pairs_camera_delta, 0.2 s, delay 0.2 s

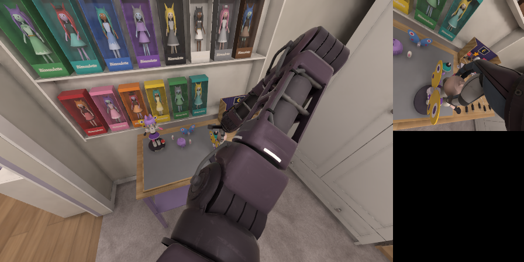R 131 24 676, -1 72 69, 15 -68 72, 47, tips 13 9 104, 20 69 105, 5 69 105, -9 36 47, -18 35 43. Base. Head -68 43. Camera 1499, 0 -73 -69

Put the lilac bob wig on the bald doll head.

position x=+0 y=-2 z=-3 grip=+9 thumb thumb_x=+0 thumb_y=-5 thumb_z=+0 index index_x=+0 index_y=+4 index_z=+0 middle middle_x=+0 middle_y=+4 middle_z=+0 ring ring_x=+0 ring_y=-1 ring_z=+5 little little_x=+0 little_y=-2 little_z=+5 | base forward=+0 left=+0 turn_left=+0.0
